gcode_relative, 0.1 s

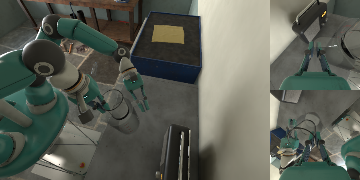R 554 56 264, 27 14 -95, -73 -62 -30, 5. L 679 138 180, 58 -62 -53, -80 -56 -21, 8. Camera 722 -133 662, -17 57 -80, 96 26 -2

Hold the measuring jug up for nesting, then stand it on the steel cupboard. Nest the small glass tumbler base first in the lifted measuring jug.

T1 G91 G1 X4.0 Y1.9 Z-16.0 A-0.2 B-0.1 C-0.2 S0.0
T2 G91 G1 X0.0 Y0.0 Z0.0 A0.0 B0.0 C0.0 S0.4
